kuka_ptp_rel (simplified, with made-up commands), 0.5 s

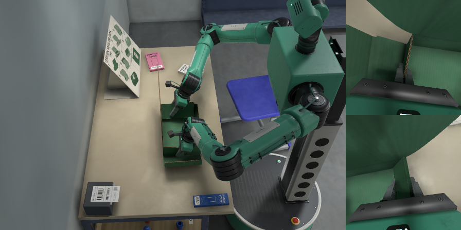R joints 62 37 -83 110 -140 78 -106, 592 -117 52, 46 4 -89, 2 -100 -3, 39. L joints 88 33 -118 109 54 -61 90, 571 136 25, 36 0 -93, 0 -100 0, 2. Torso joints 687. Base. Camera 593 1193 1441, 0 -68 -74, -100 3 -3

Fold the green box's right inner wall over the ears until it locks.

R: PTP_REL {A1 -0.11, A2 -0.02, A3 -0.03, A4 0.07, A5 -0.24, A6 -0.01, A7 0.25}
R: GRIP(29.1)
L: PTP_REL {A1 0.00, A2 0.03, A3 -0.01, A4 0.05, A5 -0.04, A6 0.00, A7 0.04}
L: GRIP(0.0)
